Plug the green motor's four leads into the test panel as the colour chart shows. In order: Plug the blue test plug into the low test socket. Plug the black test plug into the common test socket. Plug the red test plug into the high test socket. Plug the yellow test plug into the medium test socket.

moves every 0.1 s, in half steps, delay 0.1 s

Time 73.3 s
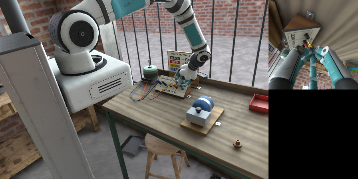C528 R549638503462583540409474467009t500488647i511497646m508510647r492510647l489496646e522505440

Rm499499499
hold
Rr501499499
hold
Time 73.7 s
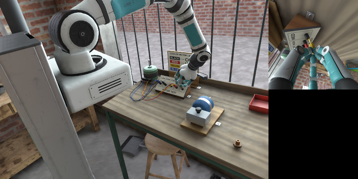C528 R549638503462583540409474468010t500487647i512496646m508510647r493510647l488496647e522505440

R497498497
R494502499
R490506502
R490506502
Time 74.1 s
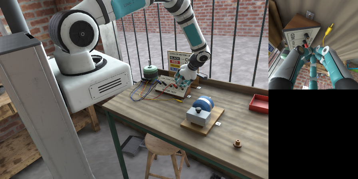C528 R548638503462583540409474468009t500487647i512496646m508510647r493510647l488496647e522505440

R494504499
R496500498
hold
hold
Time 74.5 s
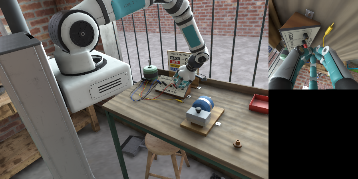C528 R547639503462583541409474468009t500487647i512496646m508510647r493510647l488496647e522505441

hold
hold
hold
hold
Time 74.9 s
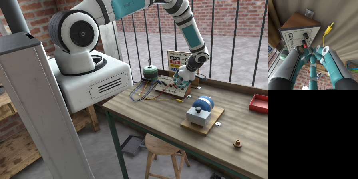C528 R547639503462583540409474468009t500487647i512496646m508510647r493510647l488496647e522505441

hold
hold
hold
hold
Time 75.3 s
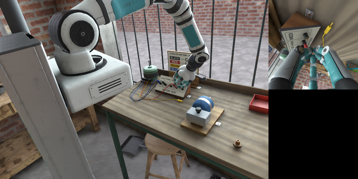C528 R547639503462583540409474468009t500487647i512496646m508510647r493510647l488496647e522505441

hold
R493480486492506488500
R485466474484510471500
R473468466480510456500
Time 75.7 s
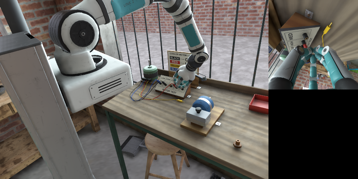C528 R546637502469587538407479471009t500487647i512496646m508510647r493510647l488496647e518496441

R464488462477508448500
R466516474479504443500
R472542490481500439500
R477552497487498440500
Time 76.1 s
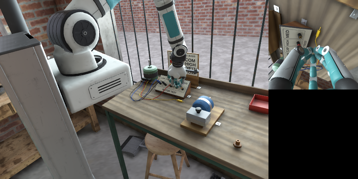C528 R541637495507596525404514476009t500487647i512496646m508510647r493510647l488496647e505486449

R483550503492494444500
R488552508498492446500
R491554511499492449500
R495550517503492458500
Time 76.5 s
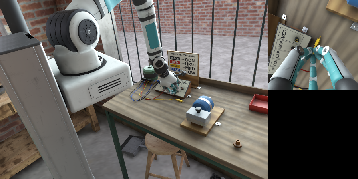C528 R539649497545587522418550471009t500487647i512496646m508510647r493510647l488496647e496498461

R497540521506492468500
R497530521504496482500
R499520522
R501516518
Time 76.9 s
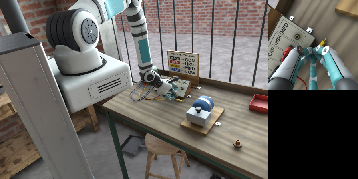C528 R539656502560576526431565470009t500487647i512496646m508510647r493510647l488496647e492510467

R502518510
R501516503
R499512497
R497506492
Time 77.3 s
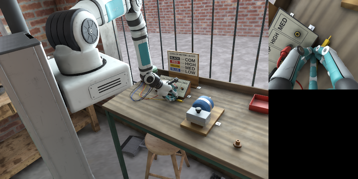C528 R539660504560576526431565470009t500487647i512496646m508510647r493510647l488496647e491514467

R494500484
R488498473m499500500
R482498461
R480498456
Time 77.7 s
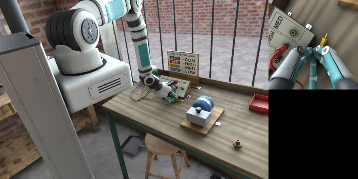C528 R537661500560576526431565470008t500487647i512496647m507509646r493510647l488496647e491513467

R482498457
R488498468
R491496481t500499499i501500500m501501500r499501500l499500499
R494486489t500496499i504499500m503505500r497504500l496499499
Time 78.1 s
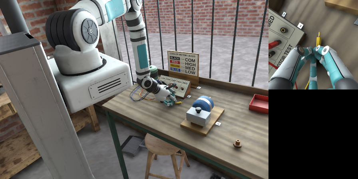C528 R534661493560576526431565470009t500487647i512496647m507510647r493510647l488496647e492512467

R499476493t500492500i508497500m505507500r495506500l492498500
R502474495500504500500t500490500i510497500m506509500r494508500l490497500
R504476495500512500500t500489500i511496500m507509500r493509500l489496500
R506478496500520500500t500489500i512496500m507510500r493510500l488496500
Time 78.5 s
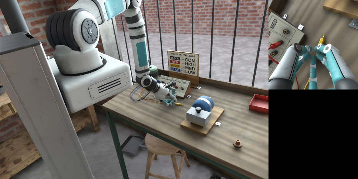C528 R534656492560576525430565471026t500479647i519494646m512517646r488516646l481494647e491507466

R509480495500526500500t500491500m506508500r495508500
R510484493500530500500
R511488494500536500500t500498500
R514494493500538500500r499501500
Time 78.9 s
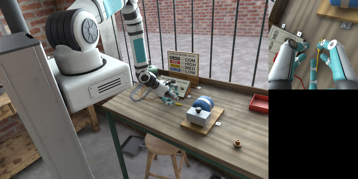C528 R536653490564576512425565487046t500468646i529490646m518525646r482525646l471491647e488505467

R514498493500538500500
R512500492500536500500
R511500494500532500500
R510498493500524500500
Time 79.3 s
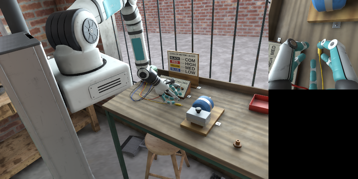C528 R539653489565576494425565508048t500468647i530490646m519526646r481525646l470490647e488507468

R505494493500518500500
hold
R501496498
R501498498
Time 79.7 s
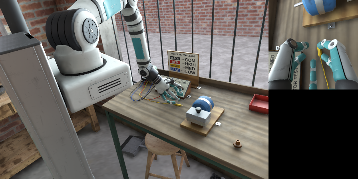C528 R540652488564576487426565516048t500468647i530490646m519526646r481526646l470490647e488508468

hold
R499498497501502498500
R499498497501512498500
R500498500500524500500
R500498500500530500500
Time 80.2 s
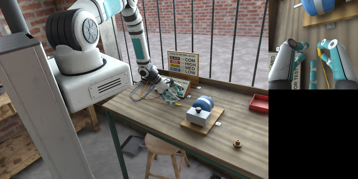C528 R540652488563575483427566521048t500468647i530490646m519526646r481526646l470490647e487509468

R501498498498530499500
R501498498498528499500
R501498498500528500500
R500500491500520500500
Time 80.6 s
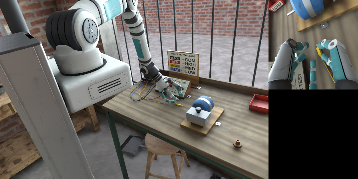C528 R540652488558575468434566536048t500468647i530490646m519526646r481526646l470490647e487513469

R500498485500508500500
hold
hold
hold
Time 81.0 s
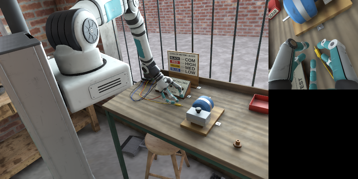C528 R540652487556575465436566540048t500468647i530490646m519526646r481526646l470490647e488513469

R500510496500502500500
R501522494t500502500i499500500m500499500r501499500l502501500
R497526497t500505500i496501500m498496500r503496500l505502500
R496524500t500508500i492503500m495493500r505494500l508503500
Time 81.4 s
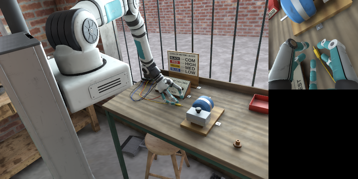C528 R540656486555575464437566540046t500469646i529490646m519526646r482525646l471491647e488517469

R493520501t500510500i490503500m494492500r506492500l510503500
R493516501502500501500t500511500i489504500m493491500r507491500l511503500
R495510502t500511500i489504500m493490500r507490500l512504500
R496508500t500505500i495502500m494491500r504494500l506502499
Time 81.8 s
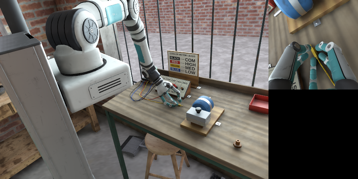C528 R539660487555575464436566541024t500481647i519494647m513516647r488516647l482494647e487521470

R496506498t500505500i495502500m500502500r499503500l506502499
R496504498t500502499i497501498m497499498r503499498l503501498
Rt500505497i493502496m495497496r506496497l507502496
Rt500504497i493502496m494495497r506495497l508502496
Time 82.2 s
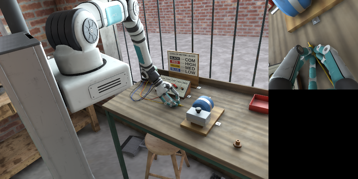C528 R538661488555575465436566541012t500487646i513496646m510510645r490511645l488496646e487522470

Rt500505498i493502496m494495497r506494497l508503496
R499498497t500502499i497501498m496498498r504498498l504502498
Rt500504498i495502497m495496497r506495497l506502496
R499500497i494502497m494496497l507502496
R499496497
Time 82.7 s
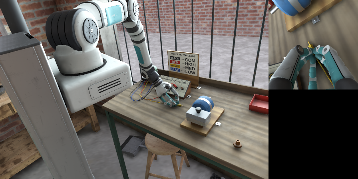C528 R538662488555575465436566541008t500489645i511496645m509509645r492509645l491496645e487522470

R499490497
R499484497
R499478497
R501468498
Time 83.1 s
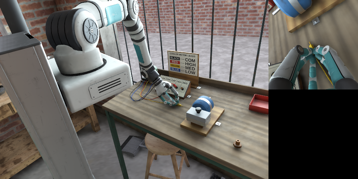C528 R538659488555576465436566541008t500489645i510496645m509509645r491509646l491497645e487519470

R501460498
R499472497
hold
R499498497
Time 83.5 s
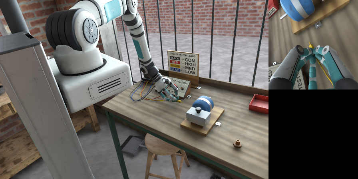C528 R538654488555576465436566541008t500489645i510496645m509509645r491509646l491497645e487514469

hold
R501494498503496499500
R503476497513480506500
R503458497526466516500
R502450495535462529500r506495496
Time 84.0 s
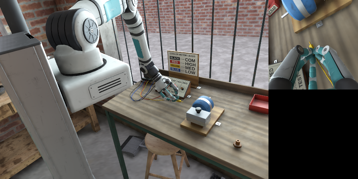C528 R539651488556579475430561538008t500489645i510496645m509509645r491509646l491497645e489503467

R504450495538462539500
R508452501538464548500
R511456505537466554500
R513462506534468548500
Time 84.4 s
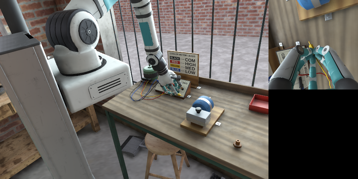C528 R539641490530595512407526528008t500489645i510496645m509509645r491509646l491497645e502484451

R513470506532472536500
R516476514534474528500
R520478520534470528500
R525482522529464528500
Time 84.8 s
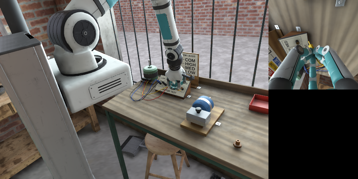C528 R541635493498593538400495508008t500489645i510496645m509509645r491509646l491497645e513484440

R528488526520458529500
R528498526511454525500
R525510522502460516500
R519518517498470510500
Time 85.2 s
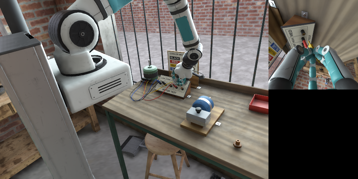C528 R546633499468584543406476476008t500489645i510496645m509509645r491509645l491497645e521497439

R513520515498484504500
R510518511
hold
Rl506502497
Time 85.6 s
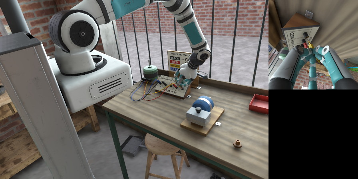C528 R548638502461584538410473466008t500489645i510496645m509509645r491509645l491497645e522505440

hold
R501498498
Rm494495496
R501500498t500504498
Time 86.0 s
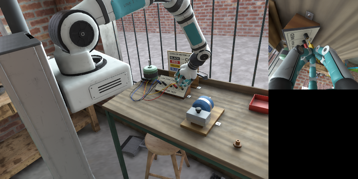C528 R549637502461584538410473467008t500489645i510496645m509509645r491509646l491497645e522505440

R503504503m495496497
R504506506t500503499i496502498m495497497r505496497l504501497
R503508503l505501497
R502506501
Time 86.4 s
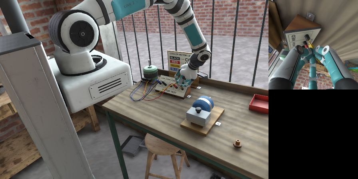C528 R549639504461584538410473467008t500489645i510496645m509509645r491509646l491498645e522507441

R502504501t500504498i494502497m495495497r506495496l506501497
R502502501m494495497
Rm494495496
Ri495502498m495496497r505496497l505501498
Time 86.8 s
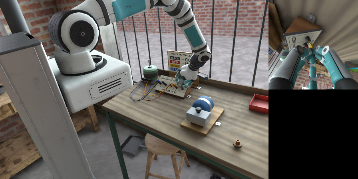C528 R550640504461584538410473467008t500489645i510497645m509509646r491509646l491498645e522509441

hold
Ri495502497
R501500498
R503500497
